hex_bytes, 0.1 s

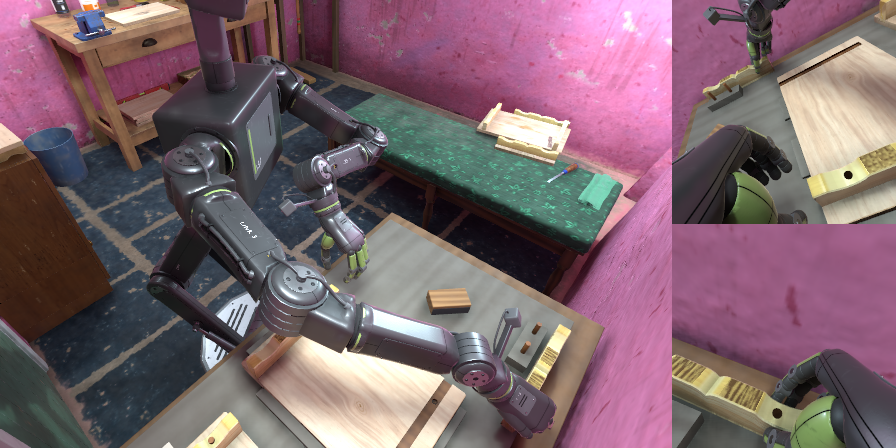R 356 748 300, 28 91 30, 75 -1 -66, 19, tips 16 26 124, 24 60 125, 6 60 125, -10 41 61, -21 39 56. L 8 686 567, -11 98 -15, -81 0 58, 40, tips 15 -19 125, 21 -74 126, 4 -74 125, -12 -75 122, -27 -77 109. Base. Camera 797, 0 69 72, 100 -1 0

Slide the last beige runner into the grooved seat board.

80F8047DD800800800F448008008008008008008008008008008008007FA7F77F47EB8017F280D7ED8208167FF8418008007BF8008007C38018007C18018027C4808800800800
